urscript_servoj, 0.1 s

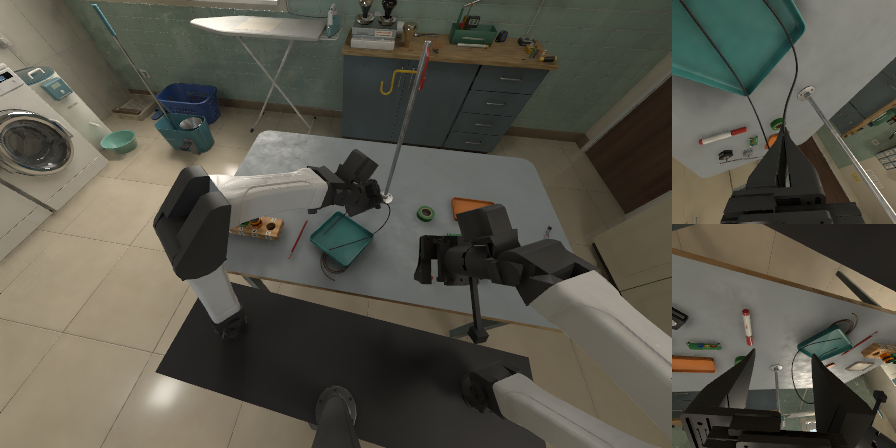R joints 31 -24 125 50 88 17, 260 -162 176, 39 26 -88, -28 95 16, 75. L joints 36 13 104 21 88 -33, 445 45 152, 53 -42 -74, 83 44 35, 1. Camera 23 17 694, 54 13 -83, 24 -97 0
servoj([0.5337, -0.4154, 2.1895, 0.8795, 1.5437, 0.2903]) # right
rq_move(0) # right
servoj([0.6260, 0.2277, 1.8176, 0.3606, 1.5423, -0.5734]) # left
rq_move(252) # left

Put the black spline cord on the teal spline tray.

servoj([0.6098, 0.2505, 1.8209, 0.3498, 1.5349, -0.4120]) # left
rq_move(255) # left
